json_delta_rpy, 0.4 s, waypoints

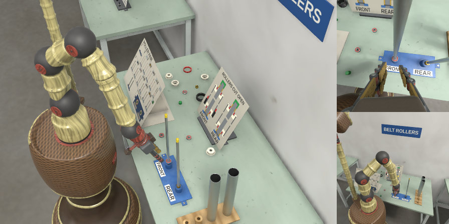R 428 -25 116, 31 24 -92, 62 -79 0, 38. Base. Camera 691 -1049 1539, -13 67 -73, 99 16 -3

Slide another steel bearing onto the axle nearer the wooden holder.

{"arm": {"position": {"x": -23.5, "y": 54.5, "z": 52.5}, "rotation": {"roll": -4.2, "pitch": 5.3, "yaw": -2.6}, "grip": 0.37}}
